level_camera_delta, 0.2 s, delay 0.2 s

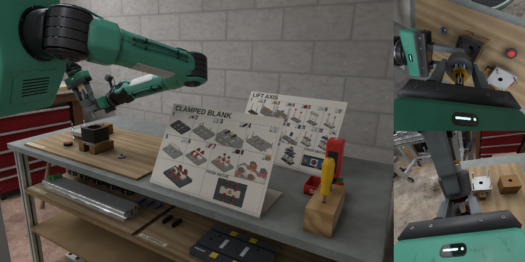R -460 292 1359, -82 44 37, 42 2 91, 34. L -480 253 1365, 37 92 -15, -83 40 39, 56. Base. Camera 490, 0 28 96, 100 0 0

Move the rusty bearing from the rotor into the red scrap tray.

R501502499500500500466 L500497500500500499490 B500500500
